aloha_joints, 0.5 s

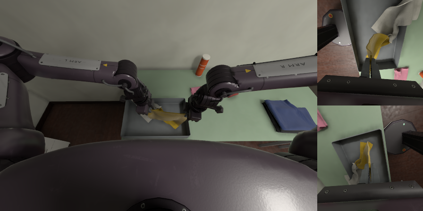R joints 110 48 -123 136 -62 -9 91, 340 -151 332, 10 9 -99, -98 15 -8, 4. L joints 95 34 -109 121 -63 -7 76, 373 50 317, 5 -19 -98, 99 -15 8, 3. Torso joints 940. Base. Head 0 62. Camera 121 -1 851, 47 0 -88, 0 -100 0
[1.659, 0.596, -1.903, 2.118, -1.095, -0.124, 1.322, 0.02, 1.918, 0.845, -2.150, 2.375, -1.085, -0.152, 1.589, 0.03, 0.940, 0.000, 0.000, 0.000, 0.001, 1.082]

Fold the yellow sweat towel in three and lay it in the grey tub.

[1.743, 0.632, -1.820, 2.102, -1.162, 0.022, 1.311, 0.00, 2.057, 0.849, -2.066, 2.363, -1.162, 0.053, 1.606, 0.06, 0.939, 0.000, 0.000, 0.000, 0.000, 1.082]
